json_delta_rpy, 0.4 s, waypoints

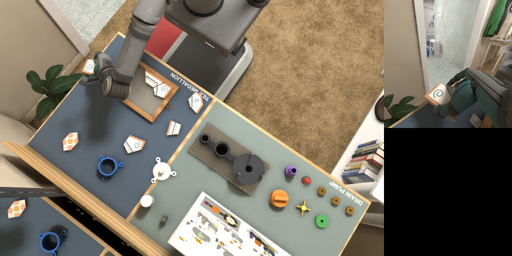R 496 -139 62, 29 -55 -78, -88 -47 0, 34, tips 13 7 104, 12 70 105, 5 38 52. Base. Camera 644 366 1075, -16 -12 -98, -58 82 0

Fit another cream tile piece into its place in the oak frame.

{"arm": {"position": {"x": -5.8, "y": 86.7, "z": 0.3}, "rotation": {"roll": 0.4, "pitch": 0.2, "yaw": 28.2}, "grip": 0.24, "thumb": {"thumb_x": 0.4, "thumb_y": 11.2, "thumb_z": -0.8}, "index": {"index_x": 0.9, "index_y": -11.1, "index_z": -0.9}, "middle": {"middle_x": 0.0, "middle_y": 0.0, "middle_z": -0.1}}, "base": {"forward": 0.1, "left": 0.1, "turn_left": 0.0}}
